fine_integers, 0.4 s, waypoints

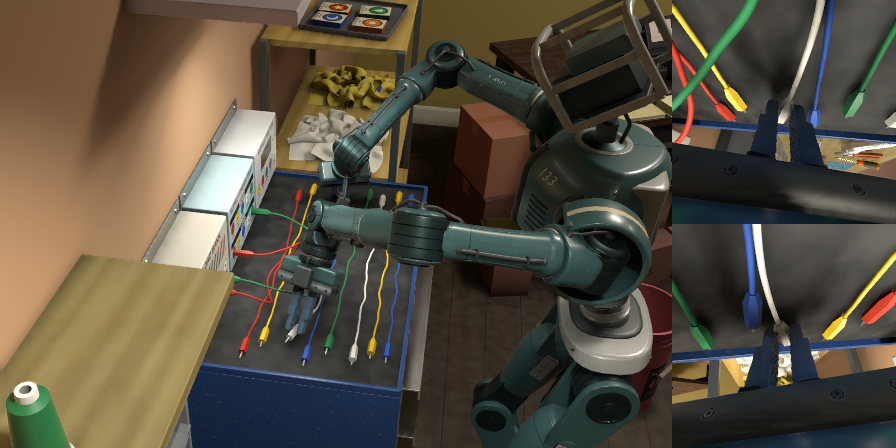R 543 -267 23, 21 -56 -80, 94 34 1, 13. L 546 225 30, 18 54 -82, -95 31 0, 13. Base. Camera 319 1377 1082, 11 -81 -57, -99 -15 3
54251,-26724,2313,14860,21042,-4799,1271,54635,22531,3020,-15261,21113,4788,1271,0,0,0

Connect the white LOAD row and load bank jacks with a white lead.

58292,-21211,9256,9448,23520,-3129,0,53698,21614,15348,-12928,22373,4096,0,-4,1,1
